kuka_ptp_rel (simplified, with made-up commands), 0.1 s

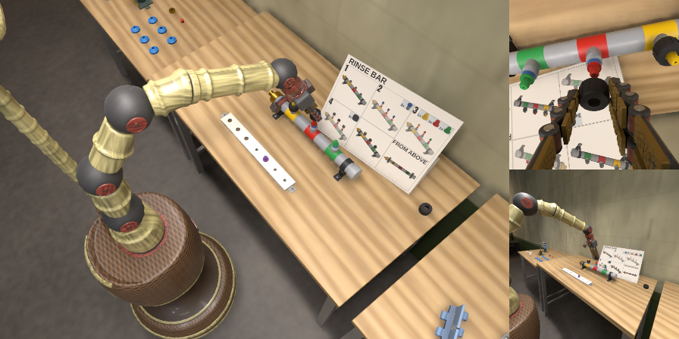R joints 8 6 24 81 0 44 0, 720 -94 180, 42 -6 -90, 14 99 0, 36. Torso joints 56. Base. Camera 163 -658 1208, 23 43 -87, 81 -58 -7

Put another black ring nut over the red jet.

PTP_REL {A1 0.00, A2 -0.06, A3 0.05, A4 0.00, A5 0.00, A6 0.00, A7 0.00}
GRIP(24.5)
